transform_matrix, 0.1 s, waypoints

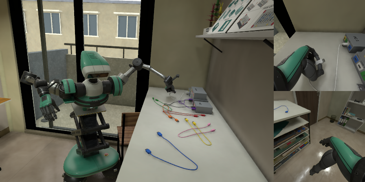R 416 -337 71, 15 44 -88, 94 -34 -1, 96, tips 15 -12 123, 21 106 124, 4 106 125, -13 107 122, -28 104 102. L 317 746 52, 19 53 -83, 95 -32 1, 4, tips 17 -33 106, 18 -60 108, 7 -44 68, -10 -41 60, -22 -40 55. Base. Camera 1568 -481 568, -81 51 -29, 52 85 5
right matrix: 0.306 0.941 0.147 0.416 0.830 -0.339 0.443 -0.337 0.467 -0.014 -0.884 0.071; gripper: 0.096; thumb: 0.015 -0.012 0.123; index: 0.021 0.106 0.124; middle: 0.004 0.106 0.125; ring: -0.013 0.107 0.122; little: -0.028 0.104 0.102
left matrix: 0.258 0.947 0.190 0.317 0.787 -0.320 0.528 0.746 0.561 0.013 -0.828 0.052; gripper: 0.004; thumb: 0.017 -0.033 0.106; index: 0.018 -0.060 0.108; middle: 0.007 -0.044 0.068; ring: -0.010 -0.041 0.060; little: -0.022 -0.040 0.055
base: 0.000 0.000 0.000

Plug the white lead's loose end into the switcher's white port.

right matrix: 0.304 0.941 0.149 0.415 0.830 -0.339 0.444 -0.337 0.468 -0.011 -0.884 0.071
left matrix: 0.417 0.857 0.303 0.373 0.706 -0.515 0.485 0.817 0.572 0.011 -0.820 0.062; gripper: 0.001; thumb: 0.017 -0.034 0.106; index: 0.019 -0.055 0.106; middle: 0.007 -0.044 0.067; ring: -0.010 -0.042 0.059; little: -0.021 -0.040 0.055
base: 0.000 -0.001 0.000
